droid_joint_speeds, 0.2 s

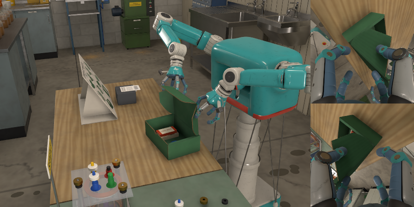R joints 111 62 -94 129 -97 46 112, 415 -79 184, 34 42 -84, -92 32 -21, 78, tips 0 -47 123, 44 0 123, 0 45 123, -46 0 123. L joints 99 82 -86 132 -89 49 91, 417 180 185, 34 -42 -84, 92 32 22, 68, tips 0 44 123, 39 0 123, 0 -38 123, -38 0 123. Torso joints 377. Base. Camera 1068 1129 777, -38 -82 -43, -90 43 -3

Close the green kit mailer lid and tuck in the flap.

[-0.21, 0.17, -0.06, -0.23, 0.45, -0.60, -1.37, 0.36, 0.000, -0.007, 0.001, 0.016, 0.000, 0.002, 0.000, 0.016, 0.002, -0.013, 0.000, 0.002, -0.34, 0.06, 0.11, -0.35, 0.70, -0.43, -1.53, 0.37, 0.000, 0.013, -0.001, 0.025, 0.000, 0.000, 0.000, -0.029, 0.001, -0.030, 0.000, 0.003, 0.001, 0.000, 0.000, 0.00]
